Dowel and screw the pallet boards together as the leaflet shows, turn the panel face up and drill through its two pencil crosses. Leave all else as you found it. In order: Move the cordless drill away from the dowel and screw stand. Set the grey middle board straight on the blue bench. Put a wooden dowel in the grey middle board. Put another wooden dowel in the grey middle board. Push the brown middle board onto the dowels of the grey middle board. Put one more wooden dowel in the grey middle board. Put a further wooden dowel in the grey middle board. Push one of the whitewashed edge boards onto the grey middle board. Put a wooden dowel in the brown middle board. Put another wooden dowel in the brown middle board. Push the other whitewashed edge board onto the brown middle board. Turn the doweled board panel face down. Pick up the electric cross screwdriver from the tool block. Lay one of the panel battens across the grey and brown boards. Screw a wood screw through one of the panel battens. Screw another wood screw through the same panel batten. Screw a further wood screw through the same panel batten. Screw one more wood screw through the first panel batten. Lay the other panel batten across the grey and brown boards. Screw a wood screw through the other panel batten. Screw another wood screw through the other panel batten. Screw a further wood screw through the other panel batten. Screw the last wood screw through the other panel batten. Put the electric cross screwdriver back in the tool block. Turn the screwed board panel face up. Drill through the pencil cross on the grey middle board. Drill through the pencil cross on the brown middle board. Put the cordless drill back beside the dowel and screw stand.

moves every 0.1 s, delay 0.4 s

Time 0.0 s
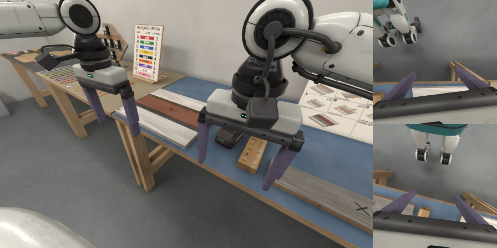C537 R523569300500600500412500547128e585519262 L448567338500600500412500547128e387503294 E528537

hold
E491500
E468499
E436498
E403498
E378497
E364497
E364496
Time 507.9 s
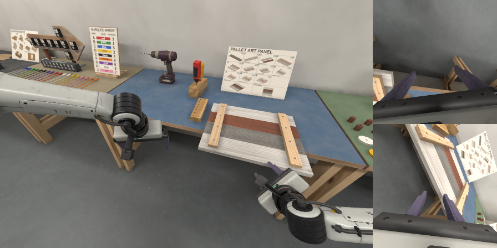C540 R573624331520554582565430530054e625555259 L462608345496593537401500489128e402516290 E500540

R489498502510498485500
R487497503510499485500
R484497504509500484500e478524511
R483497504508501484500e475526509
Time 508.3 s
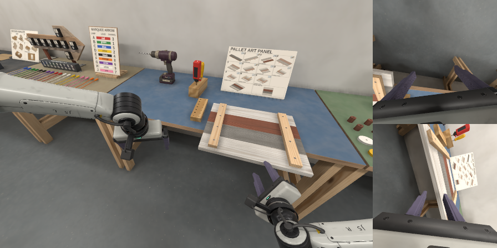C540 R570623332521537590548415524054e621561263 L462608344496593537401500489128e402516290 E500540

R482497505507502484500e473524509
R482497507507502484500e474523505
R488501511505502488500e480517503
R496506515503502493500
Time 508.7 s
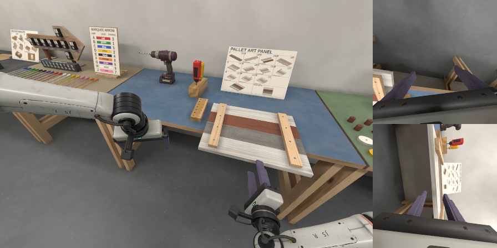C540 R564622333527516595522403510054e611571270 L462608345496593537401500489128e402516290 E500540

R503507523501501496500
R508506529
R511503534
R513502536
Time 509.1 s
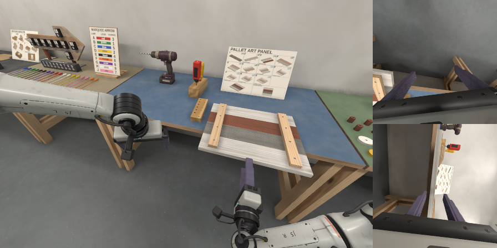C540 R558622338531501595502400500054e600580272 L462608345496593537401500489128e402516290 E500540

R513501538
R512500538
R512500537
R511500534
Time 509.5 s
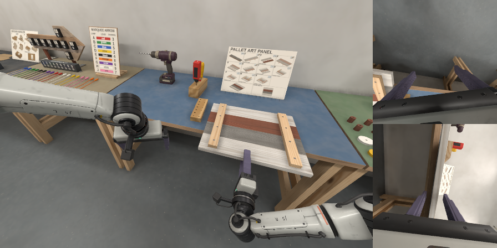C540 R561624349532499595499400499054e598580275 L462608344496593537401500489128e402516290 E500540

R507500521
hold
hold
R500500499500500500460
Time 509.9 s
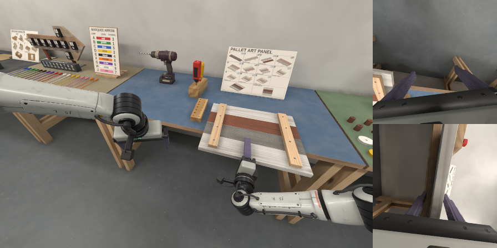C540 R567625368532499595499400499054e597577278 L462608345496593537401500489128e402516290 E500540

R500500500500500500460
R500500500500500500460
hold
R500500500500500500460
R500500500500500500477
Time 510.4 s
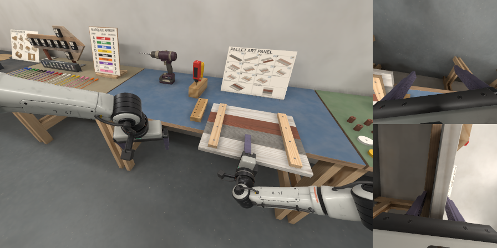C540 R568624371532500595500400500054e596576279 L462608345496593537401500489128e402516290 E500540

hold
R500500500
hold
hold
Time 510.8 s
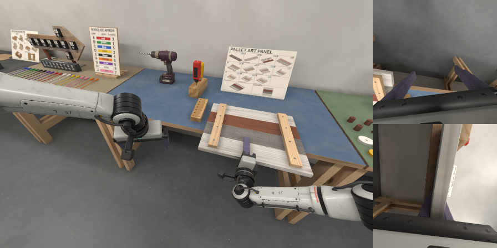C540 R568625371532500595500400500019e597576279 L462608345496593537401500489128e402516290 E500540

R499492500503499500500
R497483500505499501500
R492468502508499506500e503490505
R487453506511499513500
R482448508514499516500
R480448509514499515500
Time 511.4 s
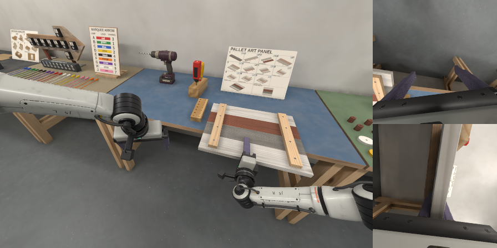C540 R568624371532500595500400500019e597576278 L462608344496593537401500489128e402516290 E500540

R478451509513499514500
R476454509513499514500
R477457508514500514500
R478459508513500514500
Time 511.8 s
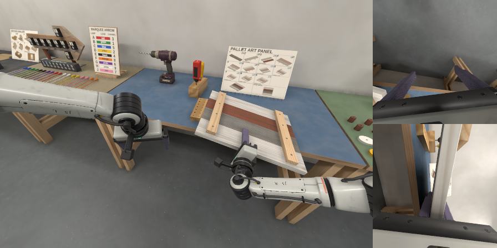C540 R562610372532502595522403494019e599571280 L462608344496593537401500489128e402516290 E500540

R482461506512499514500
R485463504512499515500
R490465503512499515500
R496468501511499516500
